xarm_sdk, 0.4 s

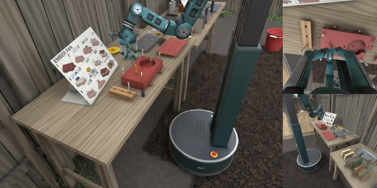R 485 170 997, 0 1 -100, -59 -81 -1, 3, tips 0 -9 152, 9 5 152, -8 5 152. Base. Camera 161 1105 1543, 22 -74 -64, -97 -23 -6
arm.set_servo_cartesian([484.6, 170.1, 997.2, -179.6, 0.1, -36.0])
arm.set_gripper_position(18)
arm.move_thumb(0.0, -9.4, 152.1)
arm.move_index(9.1, 5.3, 152.3)
arm.move_middle(-8.5, 4.9, 152.2)
base.move(0.0, 0.0, 0.0)

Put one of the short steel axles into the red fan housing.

arm.set_servo_cartesian([440.3, 101.6, 991.9, -179.8, 0.3, -44.2])
arm.set_gripper_position(0)
arm.move_thumb(0.0, -2.4, 148.5)
arm.move_index(-0.8, -0.7, 146.3)
arm.move_middle(1.4, 0.0, 146.4)
